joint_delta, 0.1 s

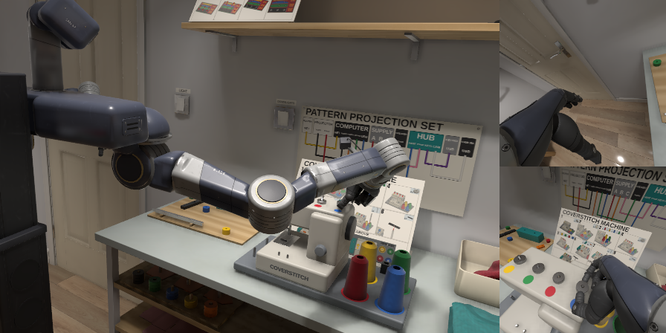R joints 84 84 -58 41 104 -92 -29, 418 -608 228, 2 47 -88, 100 -6 -1, 11, tips 19 28 107, 18 62 108, 7 45 63, -11 43 56, -22 42 51. L joints 57 95 -72 109 -117 99 -104, 488 270 251, 0 0 -100, -86 -50 0, 96, tips 15 12 123, 21 -106 124, 4 -106 125, -13 -107 122, -28 -104 102. Torso joints 542. Base. Camera -583 -720 579, 90 35 -25, 37 -93 6

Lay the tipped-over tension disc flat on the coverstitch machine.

R500494499500497504497489t500501499i501496498m500500500r500500500l500500500 B500500500
